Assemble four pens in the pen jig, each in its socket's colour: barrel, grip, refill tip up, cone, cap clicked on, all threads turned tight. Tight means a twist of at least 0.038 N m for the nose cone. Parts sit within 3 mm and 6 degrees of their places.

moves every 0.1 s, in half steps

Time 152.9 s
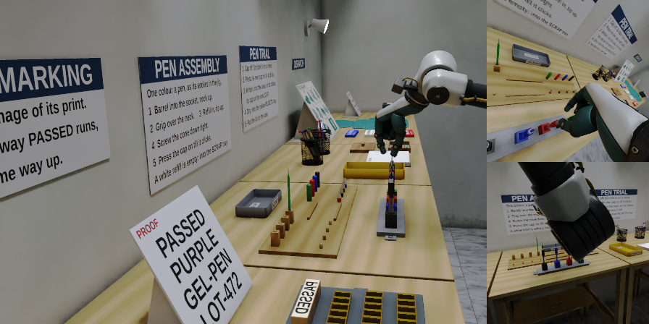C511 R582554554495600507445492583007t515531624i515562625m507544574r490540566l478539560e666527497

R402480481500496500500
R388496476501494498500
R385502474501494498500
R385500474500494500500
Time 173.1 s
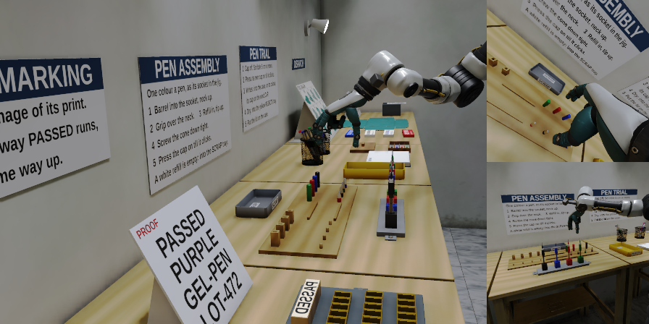C511 R557552586492600503403492524081t516500624i523595626m507597625r491540566l479539559e653522621

R509566511498462499500t499513500i500489500m500488500
R509556511500460500500t500514500i500489500m500488500
R509544508500460500500t500512500i500489500m500488500
R506532506499462497500t500510500i500488500m500488500
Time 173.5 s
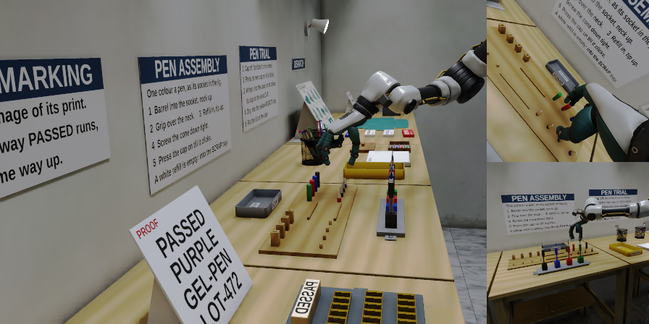C511 R558567589493600501400493494048t515517625i523579626m506581626r491540566l479539559e657519629

R505526503499462497500t500509500i500488500m500488500
R504522505501462498500t500509500i500488500m500488500
R505522503500462500500t500508500i500494500m500494500
R504520505498462499500t500504500i500495500m500494500
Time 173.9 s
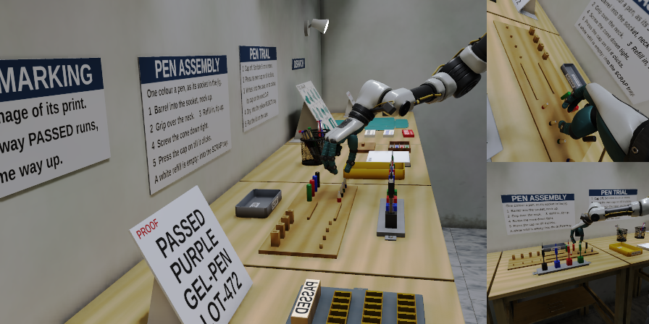C511 R559572590494600499406494467024t515528625i524565626m506567626r491540566l479539559e657516634

R505522503499462497500t500500499m500498500
R505522503501466498500t500501499i500497499m500497499r499500499l500500499
R504522501500478500500t500499500i500499500m500499500r499500501l500500501
R503522499500490500500t500502500i500499500m500498500r500500499l501500500
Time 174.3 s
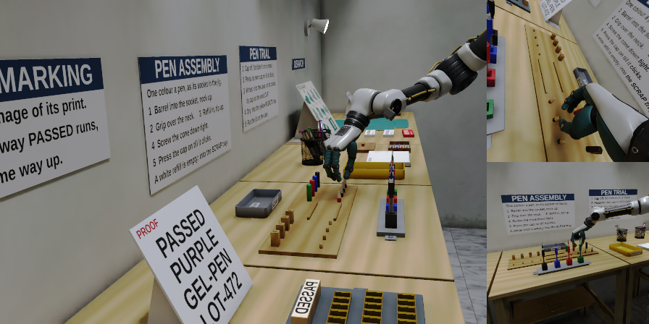C511 R560577591496600498415496448019t515529624i524562625m506564625r490540565l478539559e655514635

Rm500499500l501500499
R502502497r500501498
Ri500501500r500500501l500500501
hold
hold
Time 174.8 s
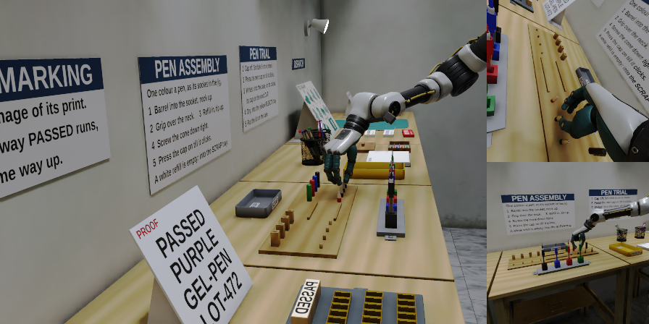C511 R560579590496600498416495446017t515530624i524563626m506563625r490540565l479539559e655515634

hold
hold
R502514501500498500500
R501530503
R502540501
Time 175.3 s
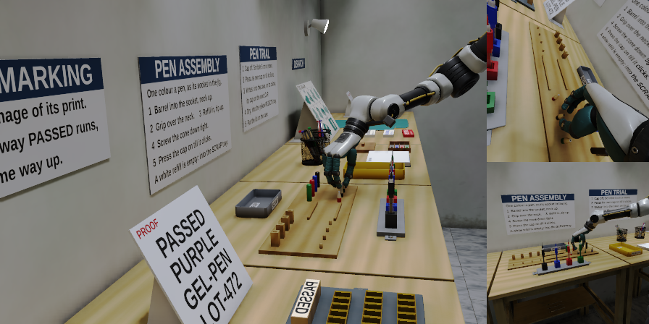C511 R560583591496600498417496445018t515530624i524563626m506563625r490540566l479539560e655516632

R501536498
R501520498
hold
R501496498
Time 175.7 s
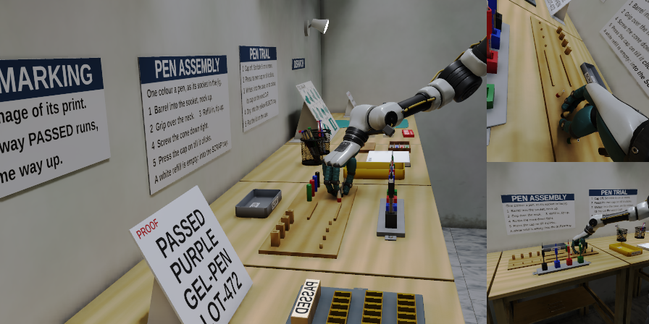C511 R560588591496600497417495445018t515530624i524563626m506563625r490540566l479539560e655519628

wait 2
Rt500504500i500494500m500495500
hold
Ri500494499m500495500
Rt500503500i500494499m500495500
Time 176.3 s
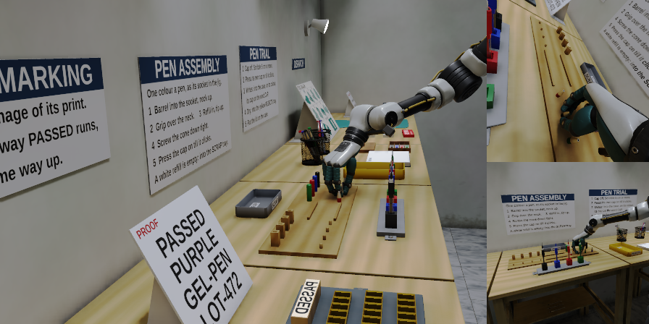C511 R560588591496600498417495445010t515534624i524558626m506559625r490540566l479539560e655519628

Rt500503500i500495500m500495500
Rt500503500m500495500
Rt500501500i499500500m500499500
Rt501505499i499498499m500499499r500500499l500500499
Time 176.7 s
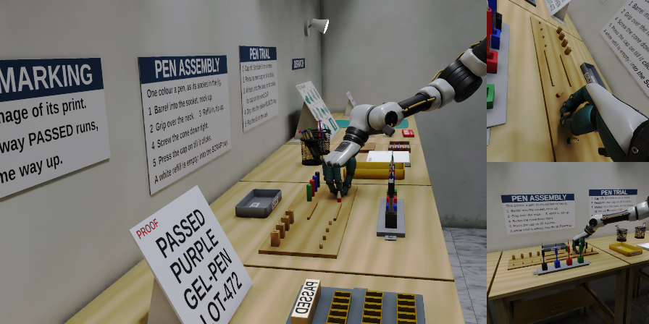C511 R560588591496600497417495445005t515535625i524554626m507554626r490540566l479539560e655519628

R503498499t501510497i499496498m499497498r500500497l500500497
Rt501511496i499495498m499495497l501500497
R501492498r500500497
R501482498t501510497i499493498m500494498r500500497l501501497
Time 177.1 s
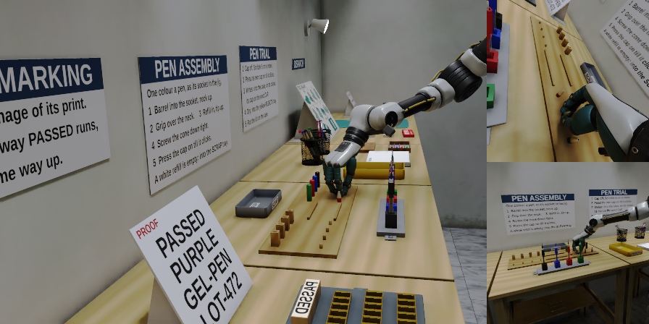C511 R560588591496600497417495445002t515537624i524554625m506554625r490540563l479539557e655519629

R501472498
R501468498r500500497
R503474499r500500497l500500498
R503486499
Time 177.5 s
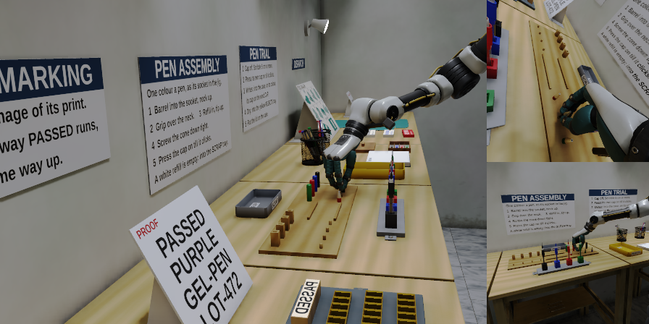C511 R560583591496600498417495445001t515537624i524553625m506553625r490540560l479540554e655516632

Ri498495498r500501498l500500498
hold
hold
R504486486500494500500t500510497r499501499l500501499
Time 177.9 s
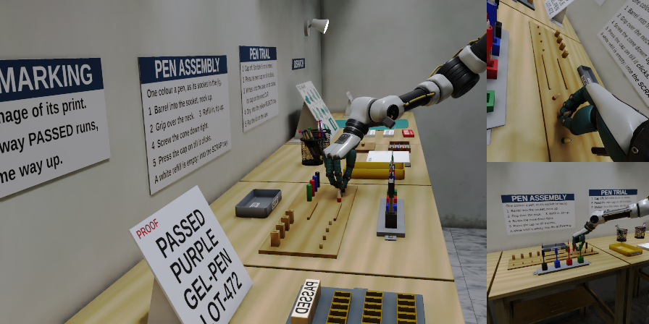C511 R560583591496600498417495445001t515537624i524554626m506553625r491541558l479540552e655516632

R506472473500486500500
R510456456498476499500
R512444443497468501500r500501499l500501499
R513436434497464501500
